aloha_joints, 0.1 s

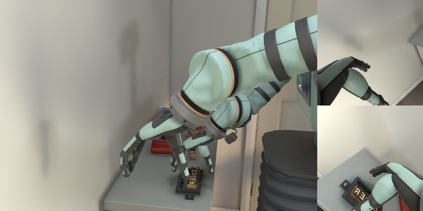R joints 48 -1 -61 102 55 -140 128, 372 108 71, 0 0 -100, 100 0 0, 81, tips 12 -10 103, 20 89 104, 6 90 105. L joints 44 123 -53 122 104 -38 37, 401 450 233, 0 0 -100, -100 0 0, 81, tips 13 10 103, 18 -89 104, 3 -90 105. Torso joints 269. Base. Camera 291 988 513, 19 -94 -28, -98 -20 0
[0.776, 2.152, -0.928, 2.129, 1.810, -0.656, 0.641, 1.00, 0.013, 0.010, 0.103, 0.018, -0.089, 0.104, 0.003, -0.090, 0.105, 0.846, -0.022, -1.063, 1.778, 0.962, -2.450, 2.240, 1.00, 0.012, -0.010, 0.103, 0.020, 0.089, 0.104, 0.006, 0.090, 0.105, 0.269, 0.000, 0.000, 0.000]

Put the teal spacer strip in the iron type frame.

[0.776, 2.152, -0.927, 2.129, 1.809, -0.656, 0.642, 1.00, 0.013, 0.010, 0.103, 0.018, -0.089, 0.104, 0.003, -0.090, 0.105, 0.805, -0.005, -1.027, 1.821, 0.969, -2.509, 2.255, 0.85, 0.012, 0.003, 0.105, 0.020, 0.081, 0.105, 0.006, 0.081, 0.105, 0.269, 0.000, 0.000, 0.000]
